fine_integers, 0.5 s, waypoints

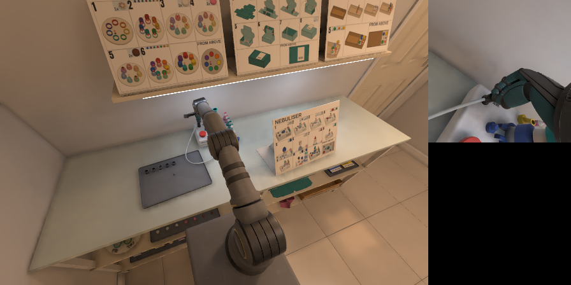R 727 -14 108, 0 0 -100, 98 -18 0, 0, tips 14 36 102, 20 45 105, 5 42 103. Base. Head -19 49. Camera 15 134 735, 62 -21 -75, -32 -95 0
72667,-1384,10826,24127,20105,5,0,1399,3648,10236,2024,4540,10471,482,4203,10336,0,0,0,-3293,8490

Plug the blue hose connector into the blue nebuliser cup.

72599,-1444,12231,24136,20100,-10,359,1299,3148,10435,2024,4740,10571,583,4802,10536,-2,4,4,-3290,8490
